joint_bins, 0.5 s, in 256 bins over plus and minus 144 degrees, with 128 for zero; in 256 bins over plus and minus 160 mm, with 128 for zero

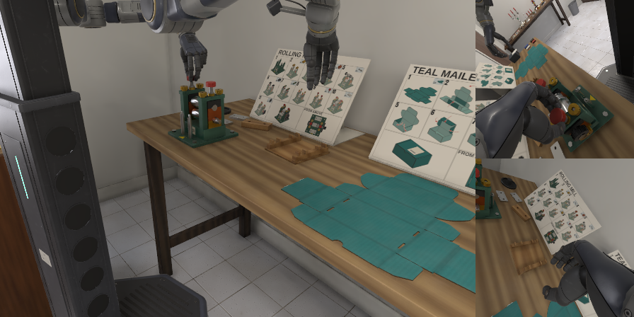R joints 106 101 -89 115 110 -51 -16, 375 -373 248, 0 0 -100, 94 35 0, 44, tips 15 17 124, 22 76 126, 4 76 126, -13 76 121, -27 78 109. L joints 40 85 -88 85 120 -80 -74, 438 98 199, 1 0 -100, 42 91 0, 24, tips 16 -27 124, 24 -65 125, 6 -66 125, -10 -42 56, -22 -41 51. Torso joints 581. Base. Camera -405 -717 411, 74 54 -41, 59 -81 0

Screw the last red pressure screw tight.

128 128 127 128 128 128 128 116 128 128 128 128 128 128 128 128 128 128 128 128 128 128 128 111 131 124 113 129 106 89 24 128 128 128 128 128 128 128 128 128 128 128 128 128 128 128 131 128 128 128
